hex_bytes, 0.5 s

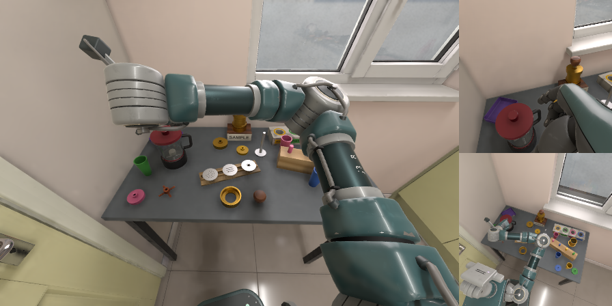R -195 227 364, -58 74 34, 50 0 87, 70, tips 15 -11 123, 15 103 124, 6 44 74, -10 40 66, -21 39 60. Base. Head -13 44. Camera 517, 0 70 72, 100 0 0

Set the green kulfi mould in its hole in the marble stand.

7D15D4CA36AE80097E8C28038B37FF80078F800800800800800800800800800800800800800800800
